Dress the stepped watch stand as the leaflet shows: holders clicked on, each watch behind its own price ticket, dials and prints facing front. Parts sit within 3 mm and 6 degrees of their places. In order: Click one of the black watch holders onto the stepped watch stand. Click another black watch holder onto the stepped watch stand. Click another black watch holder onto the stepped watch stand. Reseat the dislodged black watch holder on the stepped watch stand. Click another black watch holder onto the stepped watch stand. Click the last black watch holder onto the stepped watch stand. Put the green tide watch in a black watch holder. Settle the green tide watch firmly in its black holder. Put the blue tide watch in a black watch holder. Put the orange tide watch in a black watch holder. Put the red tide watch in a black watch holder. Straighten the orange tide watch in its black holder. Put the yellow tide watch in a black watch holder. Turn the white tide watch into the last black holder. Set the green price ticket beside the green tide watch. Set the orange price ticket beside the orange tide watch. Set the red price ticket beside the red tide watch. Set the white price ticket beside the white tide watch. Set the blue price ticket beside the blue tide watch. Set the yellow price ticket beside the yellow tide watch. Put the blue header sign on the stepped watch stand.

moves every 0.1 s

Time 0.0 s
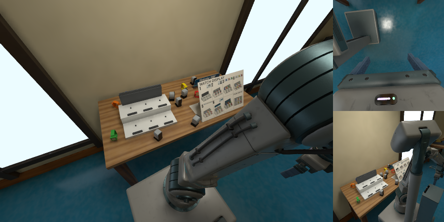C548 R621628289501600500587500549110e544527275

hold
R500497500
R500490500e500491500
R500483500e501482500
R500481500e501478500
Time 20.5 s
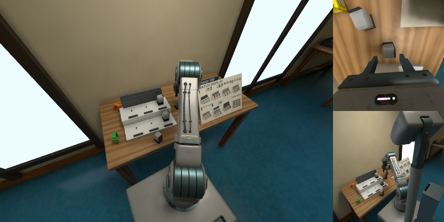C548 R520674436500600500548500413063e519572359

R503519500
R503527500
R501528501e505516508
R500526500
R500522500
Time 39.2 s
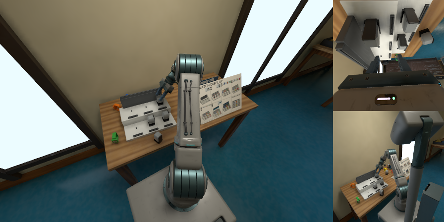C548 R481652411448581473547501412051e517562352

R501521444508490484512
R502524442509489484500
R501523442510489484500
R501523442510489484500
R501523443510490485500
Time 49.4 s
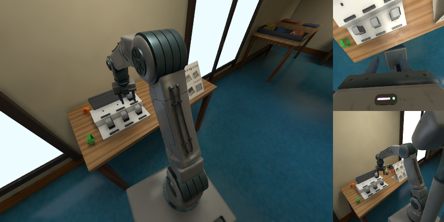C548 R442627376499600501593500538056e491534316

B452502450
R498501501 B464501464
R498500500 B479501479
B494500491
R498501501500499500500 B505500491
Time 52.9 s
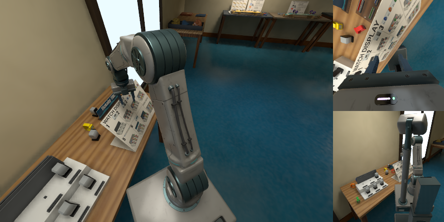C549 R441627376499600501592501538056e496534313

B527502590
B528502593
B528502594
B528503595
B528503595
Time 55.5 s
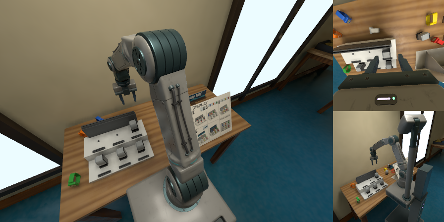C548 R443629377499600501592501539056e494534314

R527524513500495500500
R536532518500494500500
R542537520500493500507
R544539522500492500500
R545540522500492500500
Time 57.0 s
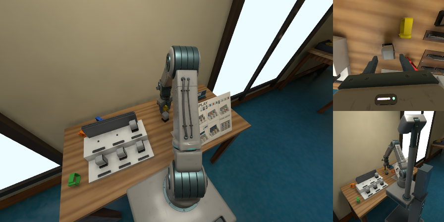C548 R494674403499600501576500565063e511552344

hold
R500500500
hold
hold
R501509499500499499500
R501518498500498499500
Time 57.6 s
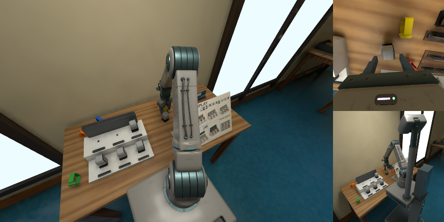C548 R494677403500600501575499566063e510553345

R500526499
R500528500500499500500
R500527500
R499522500
R499514500
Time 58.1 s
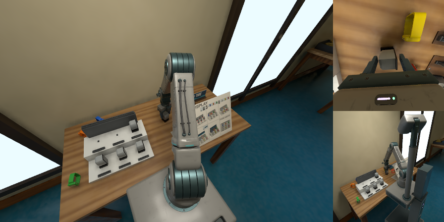C548 R494689403500600500574500567063e509560351

R500508500
hold
hold
R500500500500500500471
hold
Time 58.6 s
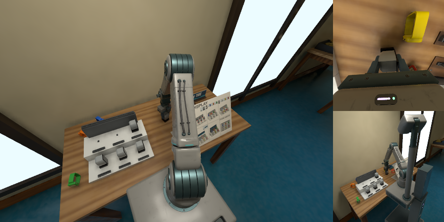C548 R494691403500600501574499567045e509561352

hold
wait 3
R499494499
R498487498
R492476495500501500500
R486466491500502500500
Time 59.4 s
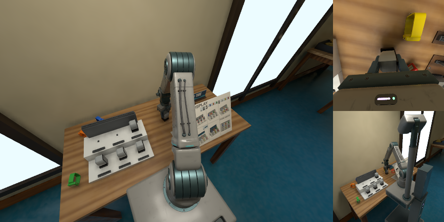C548 R493687402500600501574499567045e508558349

R477456485500502500500
R470450481500503500500
R466448479500504500500
R465449477499504500500
R465450477499504500500
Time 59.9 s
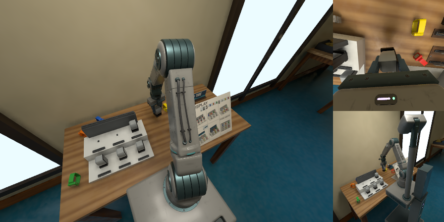C548 R480664393500600501578499563045e503543332

R464450477499504500500
R464449478500504500500
R464450478500504500500
R463457476500504501500
R459466474499504501500
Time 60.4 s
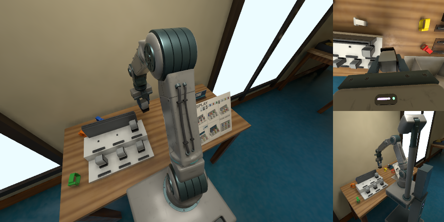C548 R460636380500600501583500556045e500533315

R455479471499505500500
R451492470499506500500
R450506469500506500500
R451518470500505500500
R456530472500504500500
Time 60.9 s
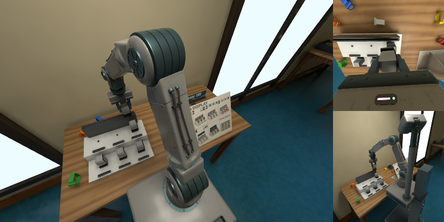C548 R436634364500600500588500548045e491533310

R461540475500504501500
R467546478500504501500e473517515
R471548481500504501500
R478542486
R484534490500501500500
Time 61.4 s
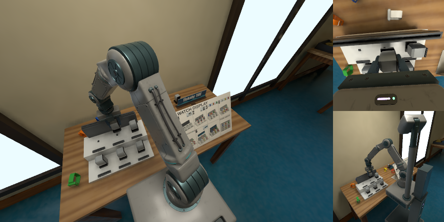C548 R419656353500600500590500543045e477541316

R492521494500501500500
R497512498
R500504500
hold
hold
hold
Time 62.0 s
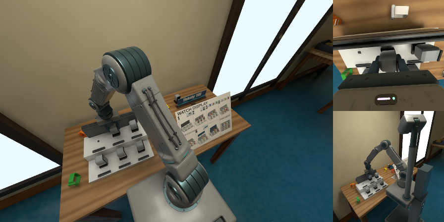C548 R417662351499600500591500542045e473544318

hold
R499505501
R499510502
R499512502
R499510501
R500510500
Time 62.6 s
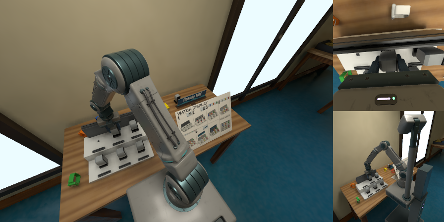C548 R417667352500600500591500542045e471546320

R500511500
R500512500
R500515500
hold
R500512500
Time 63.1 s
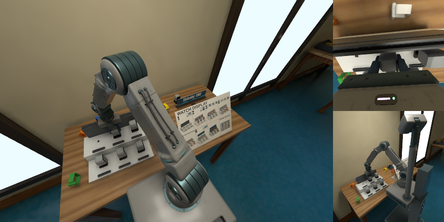C548 R416669353499600500591500542045e470548321

hold
hold
R500504500
R500498500
R500497500
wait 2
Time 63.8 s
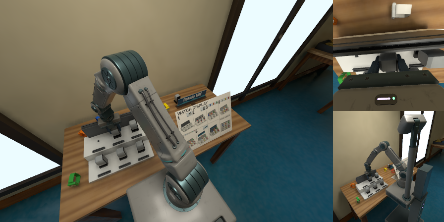C548 R417669352500600500591500542045e471547320

R500497500500500500511
hold
hold
hold
hold
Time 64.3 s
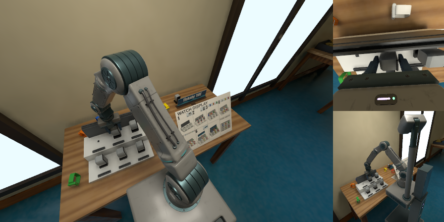C548 R417668352500600500591500542056e471547320

hold
R501494500
R501487500
R501474500
R502464502500501500500
R507458508500503500500
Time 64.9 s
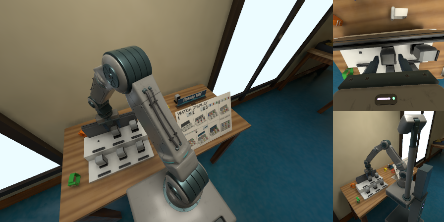C548 R417658352499600500591500541056e475543317

R515461515500507500500
R527473526499512500500
R536485534499515500507
R543495541500518500500
R546500544500520500500
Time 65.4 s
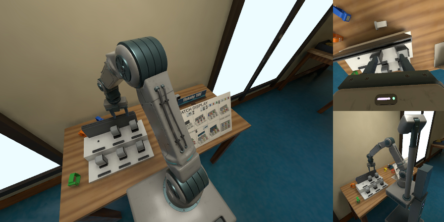C548 R431646366499600500598501521063e484538316

R547505545500521500500
R547508545500520500500
R547511544500520499500
R547513544500520499500
R546515544500520500500e512514527
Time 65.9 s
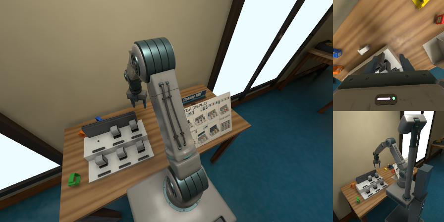C548 R452650387500600500599500489063e490542326

R545516544501520500500e513516528
R546517543501520500500
R545517543500520500500
R545517543500520500500
R546517543500519500500
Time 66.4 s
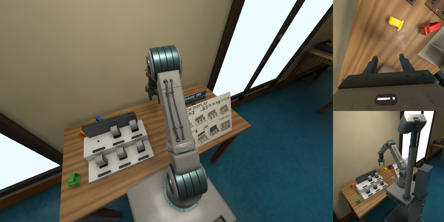C548 R477659412499600499588500452063e496552341

R546517543501519499500
R545517543501520500500
R545517544501520500500
R546517544500520500500
R546517543500519500500
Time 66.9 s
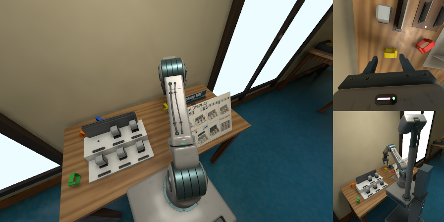C548 R500668435499600500566500425063e503570357

R544517541501519500500
R538515536501517500500
R531512530501514500500
R521508521500509500500
R512504512500505500500
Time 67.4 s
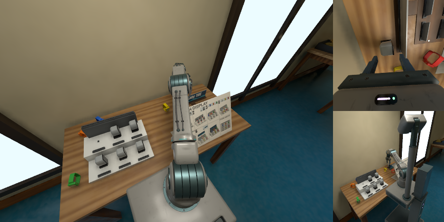C549 R517674451499600500544500410063e513593367

hold
R501500501
R500500500501500499500
hold
hold
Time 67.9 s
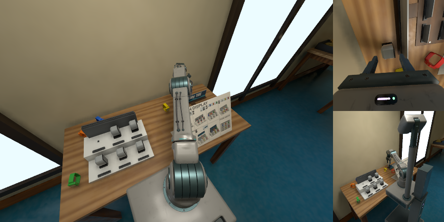C548 R519675453500600500542500409063e513595368

hold
hold
R501508501500495500500
R503517502500492501500
R503526502500493501500
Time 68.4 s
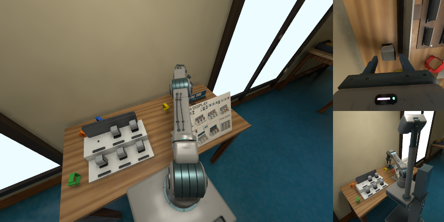C548 R520679454499600500548501412063e514597369

R501528501
R499527500
R499522500
R500514500
R500508500
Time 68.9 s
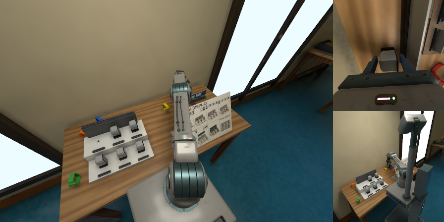C549 R519690454499600500549501413063e515604370

hold
hold
hold
R500500499500500500471
hold
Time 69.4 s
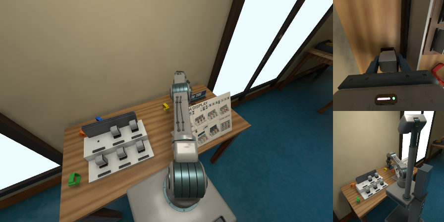C548 R520691454499600500549501413045e515605370

hold
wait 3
R499494500
R498487499
R494474495501498499500
R490464490500496499500
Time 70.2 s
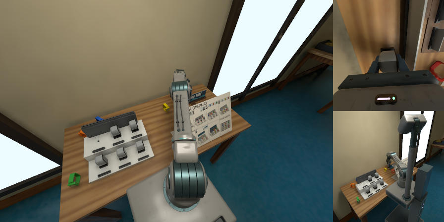C549 R519686453499600501550501413045e513600369

R481456484500494500500
R474455478499492500500
R466459471500489500500
R461465466500487500500
R457471462499486500500
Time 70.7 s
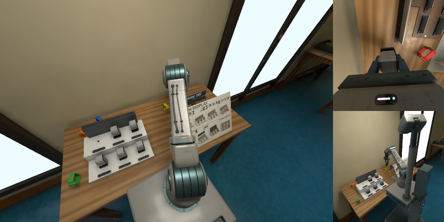C548 R507667443500600501561501421045e505573359

R455473461499485500500
R454475461499485500500
R454475461499485500500
R454475461499485500500
R454475461500485500500
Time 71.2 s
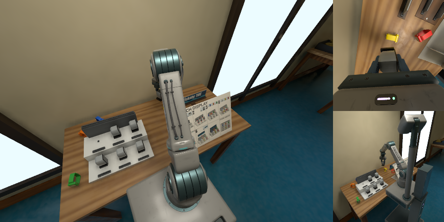C548 R482652421500600501581501442045e496554343

R454475461500485500500
R454475461500485499500e492478471
R454475461499485500500e493480472
R455475461499485500500e492482472
R454476460499485500500e491484473
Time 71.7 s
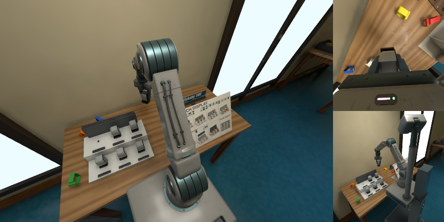C548 R459640400500600501594501465045e492542327

R454477460500485500500
R453481460500485500500
R453484460500485500500
R452491459499485500500
R451495458499484500500
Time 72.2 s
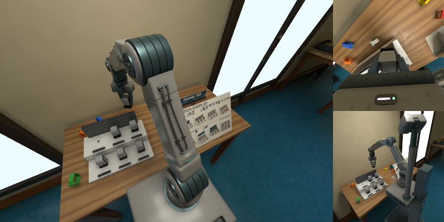C548 R435631379500600501600500491045e487537316

R451498458500484500500
R450499458500484500500
R450500458500484500500
R451502459500484500500
R454507461500484500500
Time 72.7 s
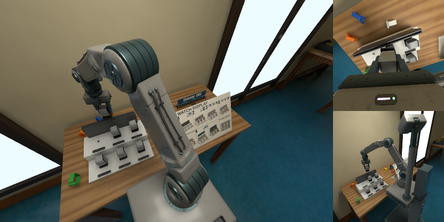C548 R410631357500600501598500520045e478538311

R458514463500486501500
R465528470500488501500
R472540477500491500500
R480550483499493500500
R486553488500495500500
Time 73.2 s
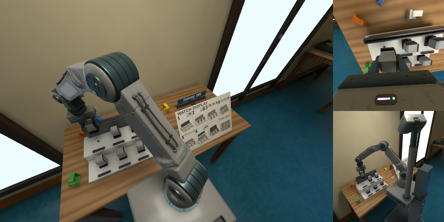C548 R394646342500600500592500539045e465546311

R491548491500497501500
R494537494500498501500
R496523497
R499512499
hold
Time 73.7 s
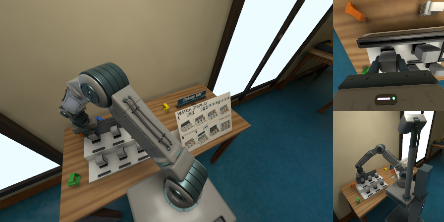C548 R391663339499600500591500542045e458553314

R501501500
hold
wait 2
R500504502
R499509503
R499511503
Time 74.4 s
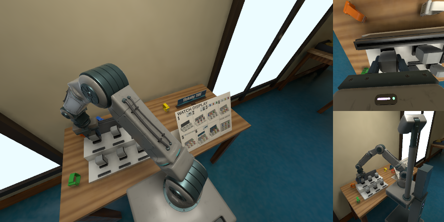C548 R391665340499600500591500542045e457554314

R500510501
R501510500
R501510500
R500512501
R500515501
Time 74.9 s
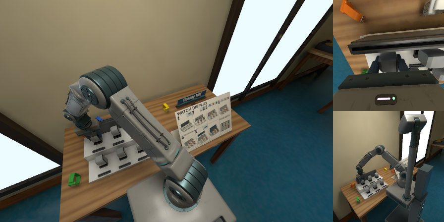C548 R390669340499600500591501542045e455556316

R500514500
hold
hold
R500504500
R500498501
R500496501
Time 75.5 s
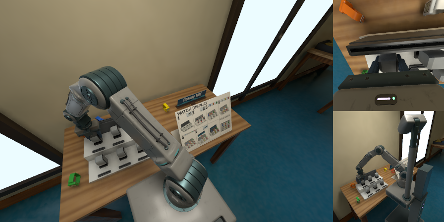C548 R391670340499600500591500542045e456556315

hold
R500496500500500500500
hold
R500496500500500500511
hold
hold
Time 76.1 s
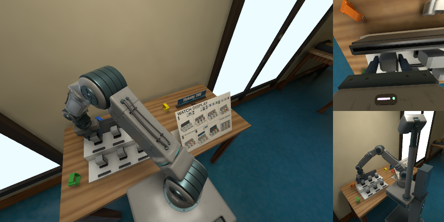C548 R390668340499600500591500542056e456556315

hold
hold
R501501500
hold
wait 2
R500495500
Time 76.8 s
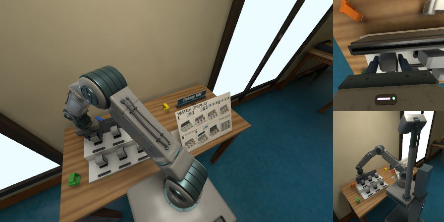C548 R391669340500600500591500542056e456556315

R500488500
R500476499500499500500
R499467496500497500500e513487496
R496464489500492500500
R492469481500485500500
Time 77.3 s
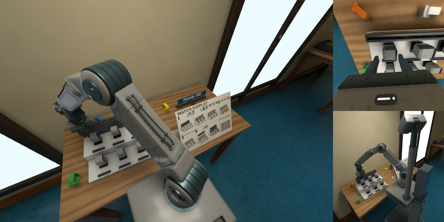C549 R390655337499600500587500549056e460551313

R486483469500476500500
R483498459500469500520
R482513453500464500500
R481521452500462500500
R480529451500462500500
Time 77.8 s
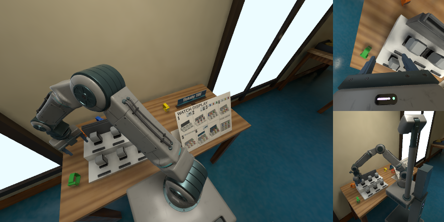C548 R381658316499600500546500589076e457551309

R480533451500463500500
R481535452500463500500
R482534454500464500500
R484530459499469500500
R487525466499474501500
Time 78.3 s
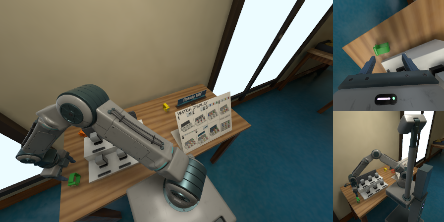C548 R373674293500600500487500599076e444563305

R491517477500482501500
R496510486500489501500
R498504494
R500501499500499500500
hold
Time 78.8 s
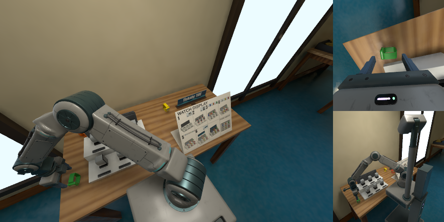C548 R371678287499600500473500596076e440567303

hold
hold
R502508501
R503517502
R503526501
R501529500
